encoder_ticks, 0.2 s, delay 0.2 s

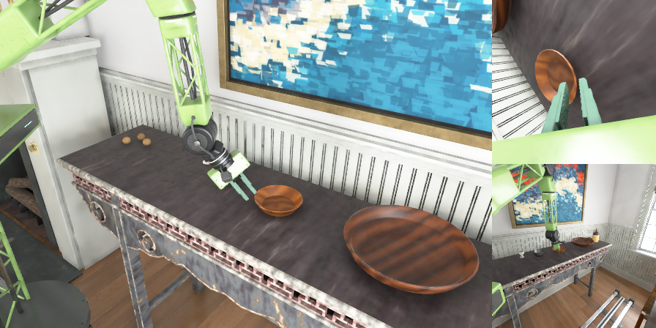R joints 7 56 118 0 -29 65, 888 -106 58, 58 -8 -81, -79 -32 -53, 19. Torso joints 816. Base. Camera 811 -1042 688, 6 87 -48, 100 -7 -1
2130,2682,3386,2053,1720,2788,19,816,0,0,2048

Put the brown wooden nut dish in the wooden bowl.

2129,2722,3336,2055,1730,2787,19,816,0,0,2048
